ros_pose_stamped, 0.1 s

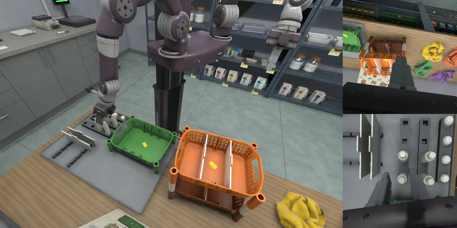R -43 -548 139, -34 -24 -91, -57 82 -1, 38. L 415 -5 428, 13 -34 -93, 93 36 0, 0. Base. Camera 567 -671 680, -52 51 -68, 67 74 5
right_pose: {position: {x: -0.0428, y: -0.5476, z: 0.1385}, orientation: {x: 0.289, y: -0.934, z: 0.065, w: 0.200}}
right_gripper: {position: 0.0376}
left_pose: {position: {x: 0.4154, y: -0.0051, z: 0.4282}, orientation: {x: 0.557, y: 0.809, z: -0.106, w: 0.152}}
left_gripper: {position: 0.0000}
base: {forward: 0.0000, left: 0.0000, turn_left: 0.000}

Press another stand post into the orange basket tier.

right_pose: {position: {x: -0.0425, y: -0.5476, z: 0.1286}, orientation: {x: 0.289, y: -0.934, z: 0.065, w: 0.199}}
base: {forward: 0.0000, left: -0.0001, turn_left: 0.000}
